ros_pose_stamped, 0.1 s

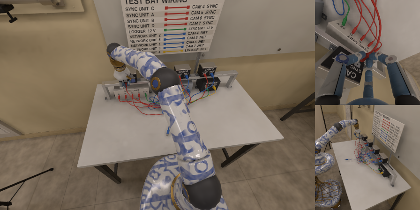R 656 253 984, 21 0 -98, -20 98 -4, 7, tips 0 -14 146, 8 8 144, -4 7 144. Base. Head -8 50. Camera 16 141 1524, 64 -9 -77, -14 -99 0
pose: {position: {x: 0.6557, y: 0.2534, z: 0.9843}, orientation: {x: -0.103, y: 0.989, z: -0.010, w: 0.104}}
gripper: {position: 0.0066}
thumb: {thumb_x: 0.0000, thumb_y: -0.0138, thumb_z: 0.1462}
index: {index_x: 0.0081, index_y: 0.0081, index_z: 0.1444}
middle: {middle_x: -0.0045, middle_y: 0.0074, middle_z: 0.1435}
base: {forward: 0.0000, left: 0.0000, turn_left: 0.000}
head: {pan: -0.140, tilt: 0.872}

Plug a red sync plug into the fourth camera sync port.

pose: {position: {x: 0.6626, y: 0.2546, z: 0.9830}, orientation: {x: -0.103, y: 0.989, z: -0.010, w: 0.105}}
gripper: {position: 0.0000}
thumb: {thumb_x: 0.0000, thumb_y: 0.0013, thumb_z: 0.1381}
index: {index_x: -0.0051, index_y: -0.0031, index_z: 0.1351}
middle: {middle_x: 0.0055, middle_y: -0.0036, middle_z: 0.1355}
